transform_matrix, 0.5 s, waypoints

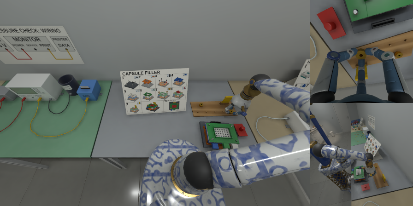R 400 -322 108, 1 -2 -100, 74 67 -1, 21, tips 0 -20 146, 16 9 146, -15 9 146. Base. Head 0 55. Camera 12 151 750, 57 0 -82, 0 -100 0
matrix: -0.671 0.741 0.006 0.400 0.741 0.671 -0.016 -0.322 -0.016 -0.006 -1.000 0.108; gripper: 0.021; thumb: 0.000 -0.020 0.146; index: 0.016 0.009 0.146; middle: -0.015 0.009 0.146
base: 0.000 0.000 0.000
head: -0.002 0.960

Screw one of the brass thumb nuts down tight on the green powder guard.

matrix: -0.992 0.123 0.003 0.332 0.123 0.992 -0.007 -0.300 -0.004 -0.006 -1.000 0.131; gripper: 0.007; thumb: 0.000 -0.009 0.142; index: 0.004 0.002 0.140; middle: -0.005 0.001 0.140
